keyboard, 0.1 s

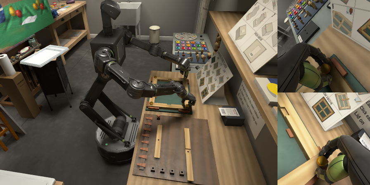R 322 872 962, 0 100 1, 93 -1 37, 30, tips 15 24 124, 23 69 126, 6 69 125, -10 41 66, -21 39 60. L 381 871 1314, -1 100 0, -36 0 -93, 29, tips 15 -25 124, 23 -69 126, 6 -70 125, -10 -40 64, -22 -39 58. Base. Camera 926, -2 61 79, 100 3 0

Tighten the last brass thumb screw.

R> r1 e1 x7 thumb 0 1 1 index 0 -1 0 middle 0 -1 1 L> a1 e1 x6
